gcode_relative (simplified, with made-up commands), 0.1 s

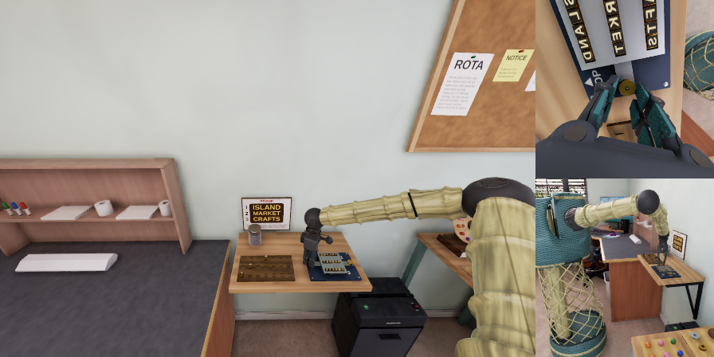R 670 -374 43, -1 0 -100, -74 68 1, 31. Base. Camera 139 -25 728, 88 -24 -41, -26 -96 0

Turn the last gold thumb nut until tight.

G91 G1 X-2.5 Y0.9 Z0.2 A0.2 B-0.1 C11.4 S30.6
